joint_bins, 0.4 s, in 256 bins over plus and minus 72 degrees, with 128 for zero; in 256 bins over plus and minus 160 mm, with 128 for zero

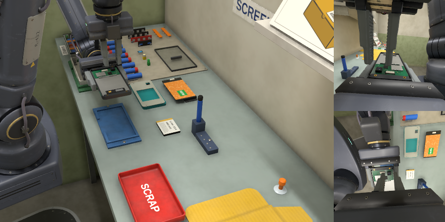R joints -11 12 21 110 -22 71 -36, 351 -106 191, 0 0 -100, 98 -21 0, 23. L joints -4 52 17 118 85 57 -164, 321 -142 149, -20 -98 0, -98 20 0, 74. Torso joints 499. Base. Camera -14 -908 640, 46 68 -58, 83 -55 1

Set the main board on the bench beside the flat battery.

129 130 127 131 127 124 129 53 128 128 128 128 128 128 128 148 128 128 128 128
